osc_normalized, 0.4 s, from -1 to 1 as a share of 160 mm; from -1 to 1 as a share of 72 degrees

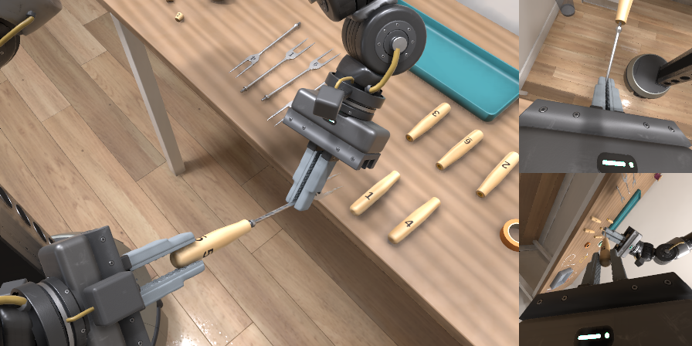R 462 336 226, -12 87 -47, -80 19 56, 19. L 439 495 145, 19 -66 -73, -98 -19 -9, 4. Camera 673 309 664, -47 27 -84, 56 82 -5

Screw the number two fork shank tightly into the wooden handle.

[-0.001, 0.000, 0.001, -0.072, 0.514, -0.279, 1.00, -0.008, -0.009, -0.006, 0.028, -0.169, 0.086, 1.00]
